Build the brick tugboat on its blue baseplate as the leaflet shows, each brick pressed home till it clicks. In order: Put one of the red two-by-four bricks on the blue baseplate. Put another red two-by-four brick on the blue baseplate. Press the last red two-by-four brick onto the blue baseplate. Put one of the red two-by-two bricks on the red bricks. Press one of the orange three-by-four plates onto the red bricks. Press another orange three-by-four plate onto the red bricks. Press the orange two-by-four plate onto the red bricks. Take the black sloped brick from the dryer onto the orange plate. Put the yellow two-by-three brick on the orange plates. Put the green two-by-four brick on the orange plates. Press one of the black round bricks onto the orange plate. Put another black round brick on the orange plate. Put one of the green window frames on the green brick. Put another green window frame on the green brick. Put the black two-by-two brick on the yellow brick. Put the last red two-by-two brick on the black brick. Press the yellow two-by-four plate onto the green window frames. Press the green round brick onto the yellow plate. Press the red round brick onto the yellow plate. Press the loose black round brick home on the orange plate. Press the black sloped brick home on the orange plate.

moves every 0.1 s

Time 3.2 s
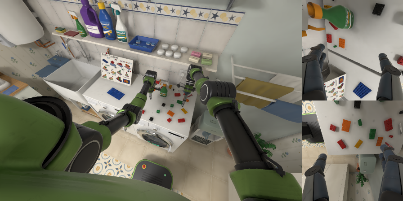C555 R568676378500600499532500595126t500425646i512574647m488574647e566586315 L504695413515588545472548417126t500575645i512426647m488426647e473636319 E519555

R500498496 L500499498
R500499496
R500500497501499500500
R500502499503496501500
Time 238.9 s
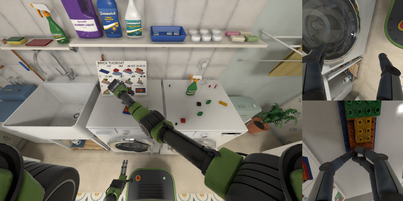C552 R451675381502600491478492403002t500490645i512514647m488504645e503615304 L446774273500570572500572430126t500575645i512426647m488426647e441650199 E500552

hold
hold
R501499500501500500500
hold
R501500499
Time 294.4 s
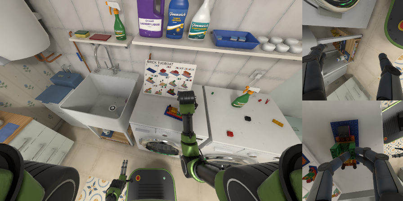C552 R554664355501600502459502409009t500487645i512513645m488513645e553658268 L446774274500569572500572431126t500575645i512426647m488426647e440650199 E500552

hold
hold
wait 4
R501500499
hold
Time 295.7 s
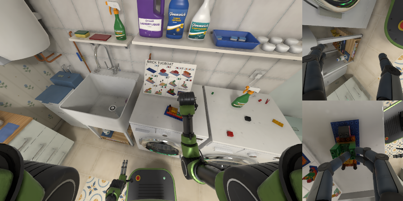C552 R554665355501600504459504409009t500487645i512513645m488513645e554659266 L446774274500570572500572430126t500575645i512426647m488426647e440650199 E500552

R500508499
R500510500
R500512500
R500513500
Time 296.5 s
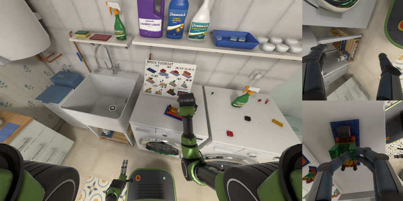C552 R555666355501600505459504409009t500488644i512514645m488513645e554659266 L446774274500569572500572431126t500575645i512426647m488426647e440651200 E500552

R500501500
hold
hold
hold
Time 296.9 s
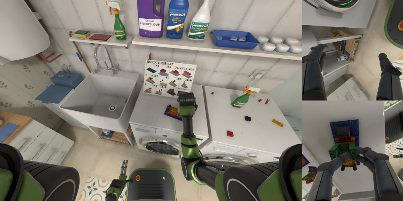C552 R554666355501600504459504409009t500488644i512514646m488514645e554659266 L446774274500569572500572431126t500575645i512426647m488426647e440650199 E500552

R500500500t500525486i500480491
R500498500
hold
hold
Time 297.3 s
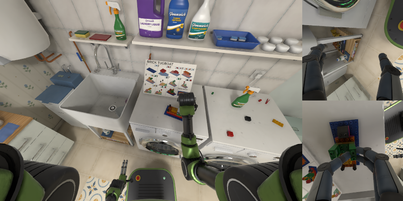C552 R554665355501600504459504409009t500488644i512514646m488514646e554659266 L446774274500570572500572430126t500575645i512426647m488426647e440650199 E500552

hold
hold
R501499501495500502500
R501499503490501504500
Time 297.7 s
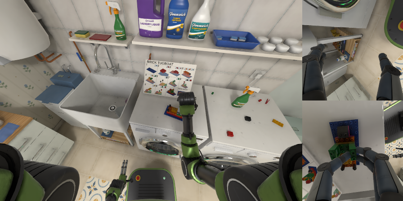C552 R554665355500600501459501409009t500488644i512514646m488514646e554659267 L446774274500569572500572431126t500575645i512426647m488426647e440650199 E500552

R501498504490501505500
R501499502
R501499500498500501500
hold
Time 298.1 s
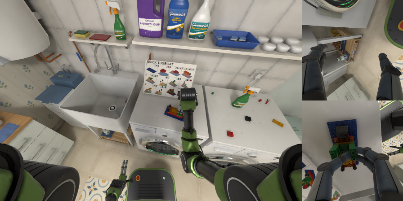C552 R555665356496600494458493409009t500488644i512514646m488514646e554657272 L446774273500570572500572430126t500575645i512426647m488426647e440650199 E500552

hold
hold
Rt500525487i500479491m500478490
R500500499500500501500
R500500499499499502500
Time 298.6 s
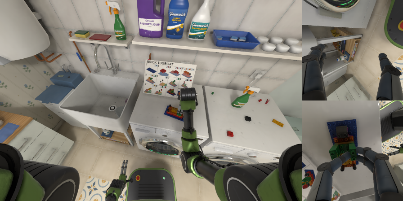C552 R554665356496600494459493409009t500488644i512514646m488514646e554657272 L446774273500570572500572430126t500575645i512426647m488426647e440650199 E500552

R500501499
R500502499
R500504499
R500505499
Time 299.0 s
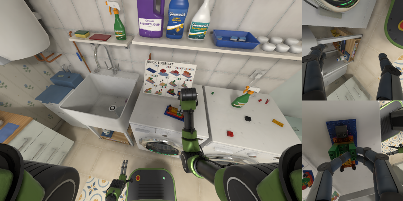C552 R554666356495600493459491409009t500488644i512514646m488514646e554657272 L446774274500570572500572430126t500575645i512426647m488426647e440650199 E500552

R500506499
R500507499
R500508499
R500508499
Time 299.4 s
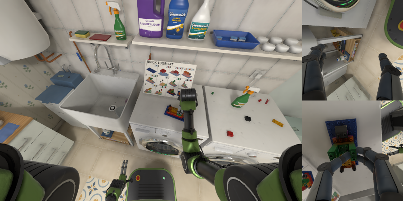C552 R554667356495600493459492409009t500488644i512514646m488514646e554657272 L446774274500569572500572431126t500575645i512426647m488426647e440650199 E500552

R500509499
hold
R500506499
R500502499t500525486i500480491m500480491
